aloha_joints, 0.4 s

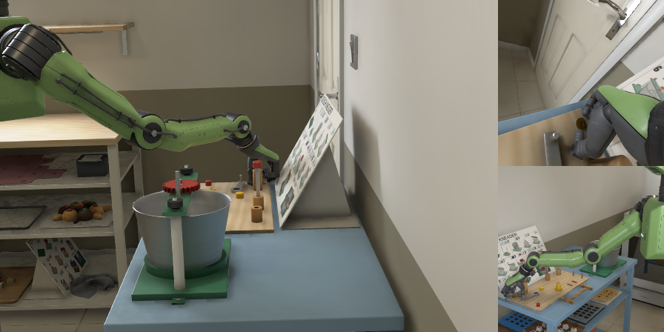R joints 46 -2 44 -54 -2, 723 -134 6, 0 0 -100, 100 5 0, 18, tips 17 24 106, 17 70 107, 6 44 74, -10 41 66. Torso joints 697. Base. Camera -491 -1786 571, 56 79 -24, 81 -58 -3
[0.809, -0.028, 0.773, -0.938, -0.038, 0.19, 0.017, 0.024, 0.106, 0.017, 0.070, 0.107, 0.006, 0.044, 0.074, -0.010, 0.041, 0.066, 0.697, 0.000, 0.000, 0.000]

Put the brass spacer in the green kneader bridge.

[0.810, -0.027, 0.768, -0.936, -0.038, 0.11, 0.018, 0.029, 0.106, 0.017, 0.066, 0.108, 0.006, 0.044, 0.074, -0.010, 0.041, 0.065, 0.697, 0.000, 0.000, 0.000]
